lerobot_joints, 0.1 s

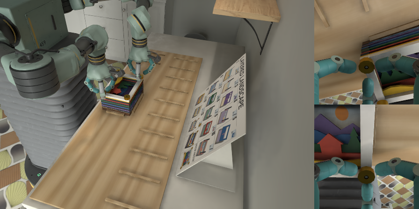R joints 96 30 -97 127 -120 101 4, 376 -96 914, 0 0 -100, -49 -87 0, 30, tips 0 -23 132, 19 11 132, -19 12 133. L joints 101 21 -102 100 -111 96 -31, 482 57 925, 0 0 -100, 18 -98 0, 30, tips 0 23 132, 18 -15 133, -21 -10 132. Torso joints 323. Base. Camera 770 -735 1499, -19 73 -66, 96 28 3
{"right_j1.pos": 96.3, "right_j2.pos": 30.2, "right_j3.pos": -96.6, "right_j4.pos": 126.7, "right_j5.pos": -119.5, "right_j6.pos": 101.3, "right_j7.pos": 4.5, "right_grip.pos": 21, "right_thumb_x.pos": 0.0, "right_thumb_y.pos": -23.4, "right_thumb_z.pos": 131.9, "right_index_x.pos": 19.5, "right_index_y.pos": 10.9, "right_index_z.pos": 132.3, "right_middle_x.pos": -19.3, "right_middle_y.pos": 12.3, "right_middle_z.pos": 132.6, "left_j1.pos": 100.8, "left_j2.pos": 20.6, "left_j3.pos": -102.3, "left_j4.pos": 99.7, "left_j5.pos": -110.7, "left_j6.pos": 96.2, "left_j7.pos": -31.3, "left_grip.pos": 21, "left_thumb_x.pos": 0.0, "left_thumb_y.pos": 22.5, "left_thumb_z.pos": 131.6, "left_index_x.pos": 17.7, "left_index_y.pos": -15.2, "left_index_z.pos": 132.8, "left_middle_x.pos": -21.0, "left_middle_y.pos": -9.5, "left_middle_z.pos": 132.1, "t1.pos": 323.2, "forward.pos": 0.0, "left.pos": 0.0, "turn_left.pos": 0.0}

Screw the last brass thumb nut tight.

{"right_j1.pos": 96.3, "right_j2.pos": 30.2, "right_j3.pos": -96.6, "right_j4.pos": 126.7, "right_j5.pos": -119.5, "right_j6.pos": 101.3, "right_j7.pos": 4.5, "right_grip.pos": 21, "right_thumb_x.pos": 0.0, "right_thumb_y.pos": -23.3, "right_thumb_z.pos": 132.9, "right_index_x.pos": 20.0, "right_index_y.pos": 11.6, "right_index_z.pos": 132.3, "right_middle_x.pos": -19.4, "right_middle_y.pos": 12.5, "right_middle_z.pos": 132.5, "left_j1.pos": 102.1, "left_j2.pos": 21.5, "left_j3.pos": -99.0, "left_j4.pos": 102.1, "left_j5.pos": -111.0, "left_j6.pos": 100.5, "left_j7.pos": -8.9, "left_grip.pos": 22, "left_thumb_x.pos": 0.0, "left_thumb_y.pos": 23.5, "left_thumb_z.pos": 132.6, "left_index_x.pos": 19.6, "left_index_y.pos": -12.2, "left_index_z.pos": 132.8, "left_middle_x.pos": -20.6, "left_middle_y.pos": -10.9, "left_middle_z.pos": 132.2, "t1.pos": 323.3, "forward.pos": -0.1, "left.pos": -0.1, "turn_left.pos": 0.0}
